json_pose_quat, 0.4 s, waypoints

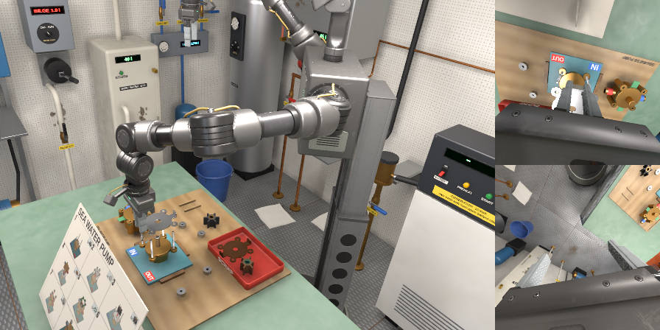R 573 -240 543, 0 0 -100, 0 100 0, 110. L 576 438 164, 0 -1 -100, 67 -74 1, 20. Base. Camera 235 1295 909, 4 -86 -51, -99 -9 7
{"right": {"position": [0.573, -0.240, 0.543], "rotation": [0.000, 0.000, -1.000, 0.000], "gripper": 0.110}, "left": {"position": [0.576, 0.438, 0.164], "rotation": [0.003, 0.934, 0.357, 0.000], "gripper": 0.020}, "base": [0.000, 0.000, 0.000]}

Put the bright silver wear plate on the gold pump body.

{"right": {"position": [0.573, -0.241, 0.543]}, "left": {"position": [0.577, 0.447, 0.158], "rotation": [0.002, 0.934, 0.358, 0.000], "gripper": 0.000}}
